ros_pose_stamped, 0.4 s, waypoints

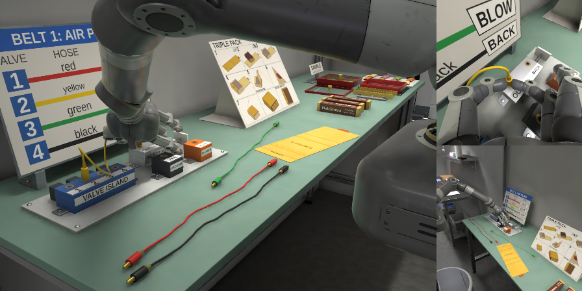R 767 -61 70, 54 -57 -61, -73 -69 0, 5, tips 0 -16 159, 30 97 176, 0 13 161, -30 96 176. Camera 14 598 406, 58 -75 -34, -79 -61 1
pose: {position: {x: 0.7674, y: -0.0605, z: 0.0696}, orientation: {x: 0.824, y: -0.357, z: 0.404, w: 0.173}}
gripper: {position: 0.0054}
thumb: {thumb_x: 0.0000, thumb_y: -0.0156, thumb_z: 0.1593}
index: {index_x: 0.0303, index_y: 0.0968, index_z: 0.1755}
middle: {middle_x: 0.0000, middle_y: 0.0130, middle_z: 0.1612}
ring: {ring_x: -0.0303, ring_y: 0.0958, ring_z: 0.1758}

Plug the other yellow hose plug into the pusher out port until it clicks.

pose: {position: {x: 0.7702, y: -0.0649, z: 0.0688}, orientation: {x: 0.830, y: -0.359, z: 0.392, w: 0.170}}
gripper: {position: 0.0197}
thumb: {thumb_x: 0.0000, thumb_y: -0.0220, thumb_z: 0.1581}
index: {index_x: 0.0303, index_y: 0.1236, index_z: 0.1579}
middle: {middle_x: 0.0000, middle_y: 0.0209, middle_z: 0.1595}
ring: {ring_x: -0.0303, ring_y: 0.1232, ring_z: 0.1586}
